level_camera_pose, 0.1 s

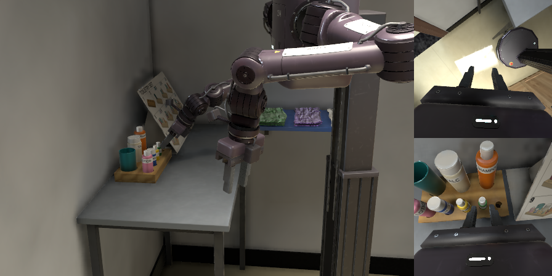R -179 608 1732, -63 77 11, 16 0 99, 29. L 55 456 1006, -12 98 12, 71 0 70, 41. Base. Camera 688, -1 32 95, 100 2 0
R455652683437577511516500599029 L514614501488598512571500570041 B500500500

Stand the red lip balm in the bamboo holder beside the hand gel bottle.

R460648683437577511517500599029
